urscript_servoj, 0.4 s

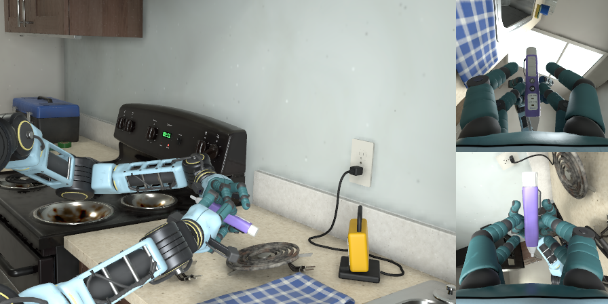R joints 55 5 -67 77 106 -18 147, 515 242 174, 22 97 -4, -36 4 -93, 29, tips 19 -23 131, 19 22 131, -19 27 131, -19 -27 132. L joints 9 59 -1 95 -50 58 -55, 535 283 168, 50 -85 -18, 32 -1 95, 38, tips 19 27 131, 19 -27 131, -19 -17 134, -19 17 134. Torso joints 730. Camera 688 -821 514, -15 97 -19, 99 16 4
servoj([0.9681, 0.0812, -1.1671, 1.3448, 1.8580, -0.3210, 2.5677]) # right
rq_move(189) # right
set_thumb([0.019, -0.023, 0.131]) # right
set_index([0.019, 0.022, 0.131]) # right
set_middle([-0.019, 0.027, 0.131]) # right
set_ring([-0.019, -0.027, 0.132]) # right
servoj([0.1589, 1.0295, -0.0203, 1.6610, -0.8701, 1.0176, -0.9528]) # left
rq_move(169) # left
set_thumb([0.019, 0.027, 0.131]) # left
set_index([0.019, -0.027, 0.131]) # left
set_middle([-0.019, -0.017, 0.134]) # left
set_ring([-0.019, 0.017, 0.134]) # left
set_torso([0.730])

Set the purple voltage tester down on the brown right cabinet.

servoj([0.9300, 0.2732, -1.1461, 1.5475, 1.8859, -0.3246, 2.5943]) # right
rq_move(185) # right
set_thumb([0.019, -0.024, 0.131]) # right
set_index([0.019, 0.024, 0.131]) # right
set_middle([-0.019, 0.024, 0.131]) # right
set_ring([-0.019, -0.024, 0.131]) # right
servoj([0.2055, 1.0686, -0.0349, 1.5775, -0.9078, 1.0713, -1.0033]) # left
set_index([0.019, -0.028, 0.131]) # left
set_middle([-0.019, -0.001, 0.128]) # left
set_ring([-0.019, 0.005, 0.131]) # left
